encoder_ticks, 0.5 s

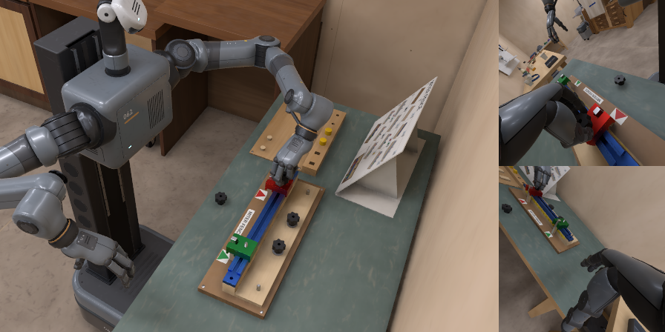R joints -48 63 68 139 102 -78 -9, 338 -420 183, 0 -1 -100, 91 42 0, 96, tips 17 -13 122, 29 106 123, 6 107 125, -18 107 121. L joints 59 67 -47 108 115 -74 -50, 519 131 114, 1 0 -100, 16 99 0, 27, tips 19 -24 124, 25 -67 124, 6 -69 124, -13 -42 57. Torso joints 627. Camera 907 -858 1179, -32 64 -70, 86 50 6
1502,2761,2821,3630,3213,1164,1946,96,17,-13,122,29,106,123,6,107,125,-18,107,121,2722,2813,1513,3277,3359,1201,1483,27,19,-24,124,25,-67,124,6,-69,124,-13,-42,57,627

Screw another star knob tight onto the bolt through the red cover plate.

1501,2760,2816,3629,3210,1167,1944,96,17,-13,122,29,106,124,6,107,125,-18,107,121,2792,2665,1496,3100,3411,931,1142,12,16,-40,121,24,-60,123,6,-63,122,-13,-43,57,629
